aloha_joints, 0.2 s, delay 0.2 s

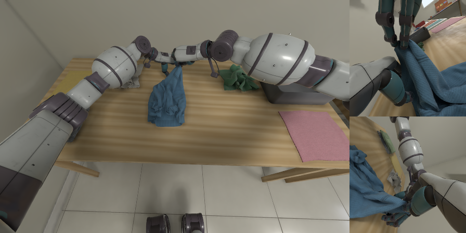R joints 95 51 -77 107 72 -26 -38, 796 -75 969, 64 16 -75, 6 96 25, 0, tips 22 46 154, 32 63 155, 5 60 154. L joints 85 20 -59 66 94 -57 -52, 862 -54 840, 5 -24 -97, -21 95 -24, 26, tips 22 -33 153, 29 -78 155, 6 -80 154. Torso joints 444. Base. Head -5 57. Camera 203 -6 1386, 54 -4 -84, -8 -100 0
[1.490, 0.356, -1.032, 1.144, 1.638, -0.993, -0.908, 0.22, 0.022, -0.033, 0.153, 0.029, -0.078, 0.155, 0.006, -0.080, 0.154, 1.659, 0.896, -1.352, 1.864, 1.258, -0.457, -0.670, 0.00, 0.022, 0.046, 0.154, 0.032, 0.063, 0.155, 0.005, 0.060, 0.154, 0.444, 0.000, 0.000, 0.000, -0.080, 1.000]

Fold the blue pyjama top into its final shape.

[1.490, 0.356, -1.032, 1.144, 1.638, -0.993, -0.908, 0.12, 0.022, -0.037, 0.153, 0.029, -0.069, 0.155, 0.006, -0.074, 0.154, 1.659, 0.896, -1.352, 1.864, 1.258, -0.457, -0.670, 0.00, 0.025, 0.076, 0.142, 0.028, 0.043, 0.146, 0.007, 0.051, 0.150, 0.444, 0.000, 0.000, 0.000, -0.077, 1.000]
